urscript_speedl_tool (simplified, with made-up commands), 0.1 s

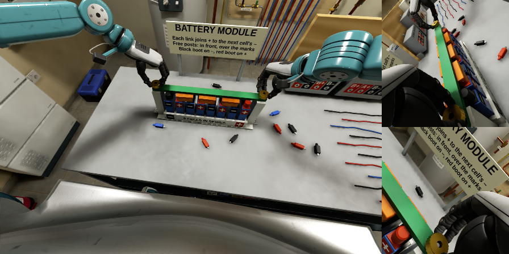R 245 365 353, 0 100 0, -15 0 99, 17, tips 3 31 122, 25 62 125, 6 63 125. L -123 365 403, 0 100 0, -99 0 -11, 21, tips 22 -28 124, 24 -65 125, 6 -63 125. Base. Camera 538, 0 86 51, 100 0 0

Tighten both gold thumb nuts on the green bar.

right: speedl(in_tool([0.000, 0.000, 0.000, 0.00, 0.00, 0.00]), a=5)
right: rq_move(249)
right: set_thumb([0.000, 0.000, 0.000])
right: set_index([0.000, 0.000, 0.000])
right: set_middle([0.000, 0.000, 0.000])
left: speedl(in_tool([0.000, 0.000, 0.000, 0.05, 0.02, 0.09]), a=5)
left: rq_move(239)
left: set_thumb([0.000, 0.000, 0.000])
left: set_index([0.000, 0.000, 0.000])
left: set_middle([0.000, 0.000, 0.000])
set_base([0.000, 0.000, 0.00])
